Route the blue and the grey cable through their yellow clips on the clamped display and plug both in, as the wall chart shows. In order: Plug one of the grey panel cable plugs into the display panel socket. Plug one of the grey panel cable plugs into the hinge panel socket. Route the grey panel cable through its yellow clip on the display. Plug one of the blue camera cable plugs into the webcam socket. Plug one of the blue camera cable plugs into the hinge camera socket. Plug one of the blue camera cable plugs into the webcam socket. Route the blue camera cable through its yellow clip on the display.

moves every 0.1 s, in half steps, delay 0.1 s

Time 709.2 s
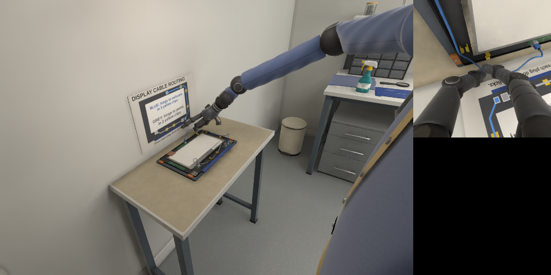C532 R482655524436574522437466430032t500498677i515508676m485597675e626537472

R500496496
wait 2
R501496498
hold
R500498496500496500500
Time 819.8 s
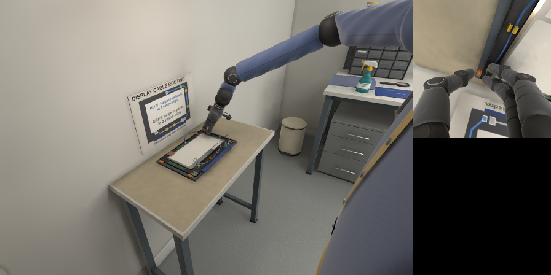C532 R499655521466588533458517411021t500472676i515520678m485511678e622528474

hold
hold
R501498498500512500500i500502500
R503498499500524500500i500504500
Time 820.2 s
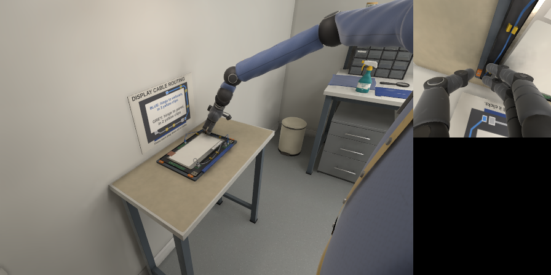C532 R499655521467588533457517411020t500472676i515518678m485511678e622528474

R501498496499530497500i500506500e468502500
R501498498494528493500i500508500
R496498500490516487500i500509501
R493500502484506485500i500508501
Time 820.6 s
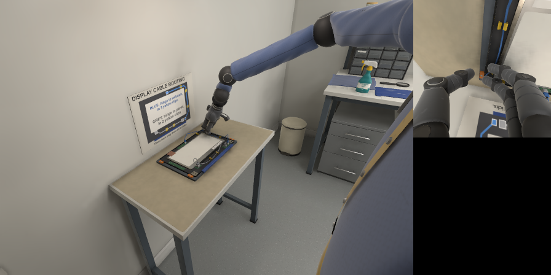C532 R500655521476590536441516420022t500472676i515522677m485511678e617528474

R492500503483500483500i500506503
R495500502483500483500i500503503
R496498500489500489500i500498503
Ri500495503
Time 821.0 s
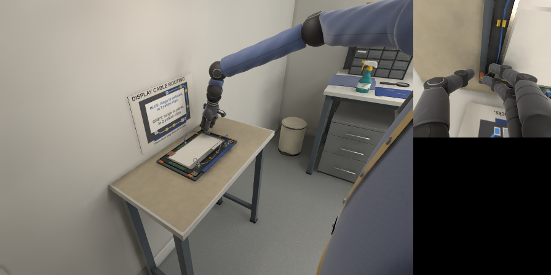C532 R499656522486596525442512419023t500472676i515523678m485511678e606527473

Ri500494502
Ri500493500
R501502498i500494498
Ri500500497
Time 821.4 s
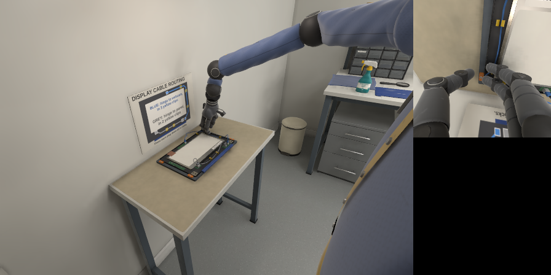C532 R499656522487596524442512419019t500472676i515517680m485511678e604527473

Ri500508498
Ri500510498
Ri500511500
Ri500506501
